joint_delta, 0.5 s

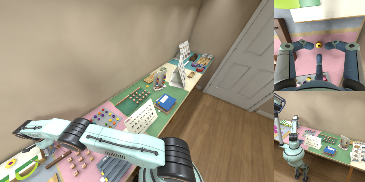R joints -32 74 33 -3 68 68, 586 382 26, 1 1 -100, 82 -57 0, 33, tips 0 -25 132, 21 12 132, -21 12 133. Torso joints 302. Base. Camera 28 149 741, 51 -54 -67, -73 -69 0

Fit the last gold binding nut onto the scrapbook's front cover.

R500511500500490501501t500500500i500500500m499501500 B500500500
